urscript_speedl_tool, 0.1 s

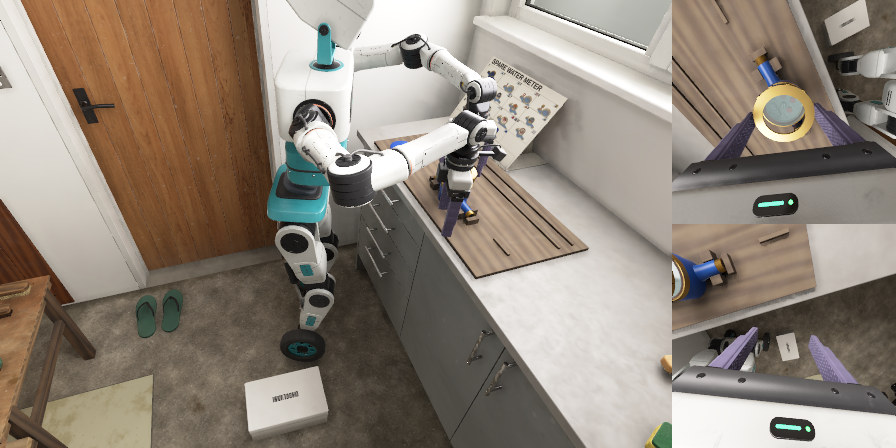R 295 660 754, 1 100 0, -12 0 -99, 95. L 397 683 1004, 0 100 0, -100 0 6, 106. Base. Camera 1719, 1 67 74, 100 -2 0

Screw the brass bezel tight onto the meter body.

speedl(in_tool([0.000, 0.000, 0.000, 0.00, 0.00, 0.00]), a=5) # right
rq_move(66) # right
speedl(in_tool([-0.008, -0.008, 0.000, 0.00, 0.00, 0.00]), a=5) # left
rq_move(61) # left
set_base([0.000, 0.000, -0.02])
